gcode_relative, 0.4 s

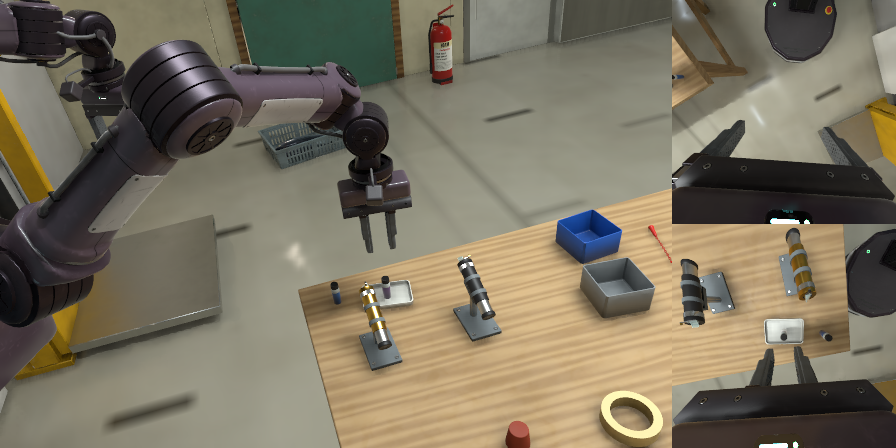R 436 -535 125, -3 -1 -100, -43 90 0, 28. L 436 -81 289, 0 0 -100, 0 100 0, 110. Camera -242 -786 677, 74 36 -57, 34 -93 -15

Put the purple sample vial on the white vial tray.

T1 G91 G1 X0.6 Y0.2 Z27.8
